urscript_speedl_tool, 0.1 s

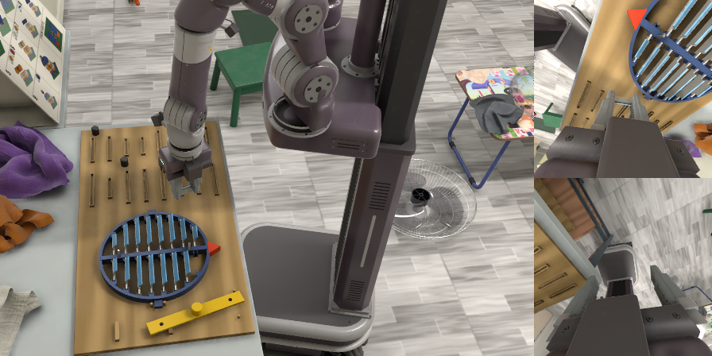R -120 984 1359, 0 100 0, 12 0 99, 94. L -118 985 938, -4 99 9, -87 1 -49, 30. Base. Camera 1072, 4 71 70, 100 -5 0

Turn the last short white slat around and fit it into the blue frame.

speedl(in_tool([0.000, 0.000, 0.000, 0.00, 0.00, 0.00]), a=5) # right
rq_move(0) # right
speedl(in_tool([0.214, 0.119, -0.014, -0.13, 0.13, -2.07]), a=5) # left
rq_move(195) # left
set_base([0.000, 0.000, 0.00])
